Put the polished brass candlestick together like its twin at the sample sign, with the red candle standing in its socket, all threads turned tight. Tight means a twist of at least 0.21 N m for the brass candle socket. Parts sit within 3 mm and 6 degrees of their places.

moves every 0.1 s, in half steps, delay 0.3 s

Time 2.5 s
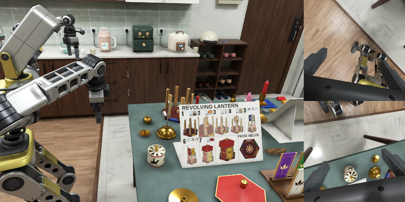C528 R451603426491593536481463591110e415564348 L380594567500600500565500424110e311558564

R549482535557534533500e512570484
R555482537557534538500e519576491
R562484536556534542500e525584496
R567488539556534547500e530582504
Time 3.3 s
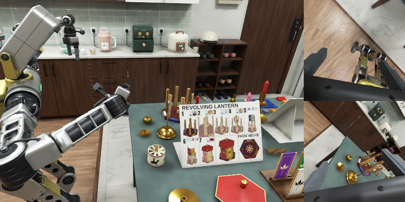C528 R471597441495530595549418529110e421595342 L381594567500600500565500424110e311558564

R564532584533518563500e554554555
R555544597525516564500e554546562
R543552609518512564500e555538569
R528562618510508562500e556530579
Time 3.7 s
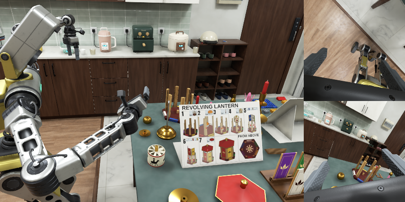C528 R487599454507496600582444492110e431611349 L381594567500600500565500424110e311558564

R515568625502506557500e554516582
R500574627495506553500e552502586
R487578625486506547500
R477584619479506543500
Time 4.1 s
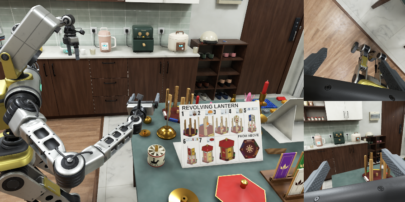C528 R497610477519488597597490479110e444619365 L381594567500600500565500424110e311558564

R470584607474506536500
R467584592471508529500
R470580575469510521500
R475576559466512515500
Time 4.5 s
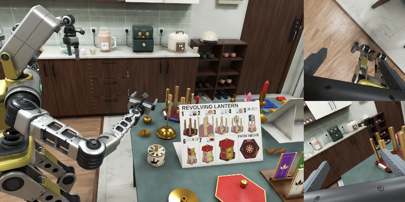C528 R495627504525504597594523475110e454619384 L381594567500600500565500424110e311558564

R481570544465512508500
R489562531468514502500
R497554517470516499500e501460561
R505544507473516495500e499454562
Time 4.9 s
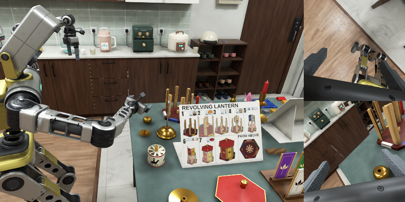C528 R488644521529530591587532462110e460611402 L381594567500600500565500424110e311558564

R512534500475514492500e496456554
R516526496477514491500e494464545
R518518492480514491500e493466540 Le500498500
R518510492483514490500e490466536
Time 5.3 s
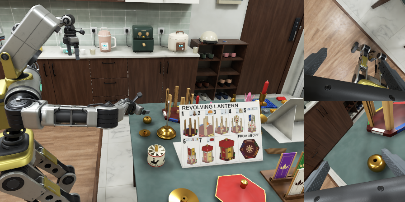C528 R488656526538548579582522447110e460602416 L381594567500600500565500424110e311558564

R517508491487512490500e492478530
R514502492491508492500e493480519
R511500493494506494500
R507498495495504497500
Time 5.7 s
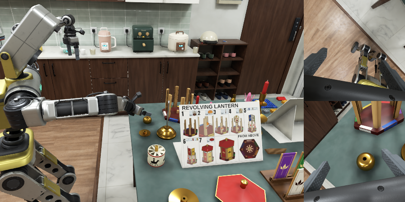C528 R492661524550556566576507436110e459595425 L381594567500600500565500424110e311558564

R504500498
hold
hold
R502512504500500500466
